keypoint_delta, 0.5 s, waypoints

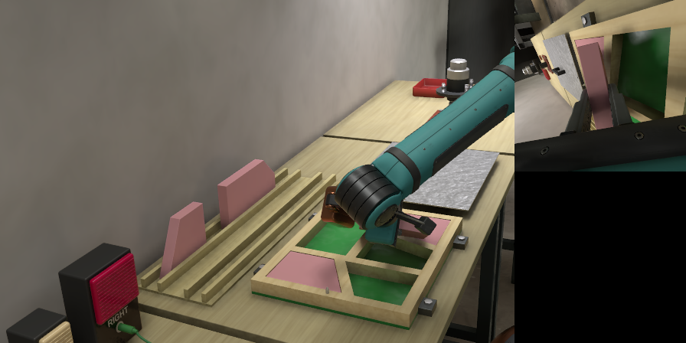R 233 557 1138, 36 58 73, -26 82 -52, 23. Base. Camera 646, -2 36 93, 100 6 0

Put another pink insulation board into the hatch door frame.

R499506500518449531486549468 B500500500
